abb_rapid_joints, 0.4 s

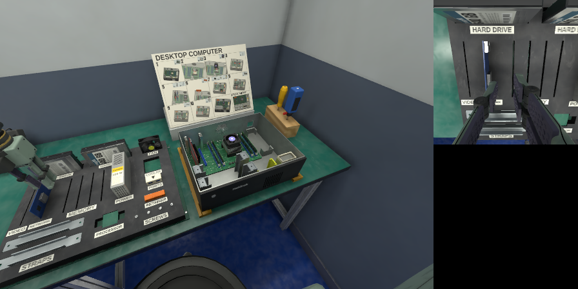R joints -80 101 82 83 79 99 -5, 681 344 90, 1 -1 -100, 0 -100 1, 24. Torso joints 614. Base. Camera 233 -30 513, 67 -26 -69, -36 -93 0
MoveAbsJ [-79.8,101.2,82.1,83.0,79.4,98.6,-4.9], vmax, fine, tool0;
g_MoveTo 24.3;
Set_torso [613.8];
Set_base [0.0,0.0,0.0];

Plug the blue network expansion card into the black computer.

MoveAbsJ [-80.0,100.3,83.4,78.2,81.2,97.8,0.4], vmax, fine, tool0;
Set_base [0.0,0.1,0.0];
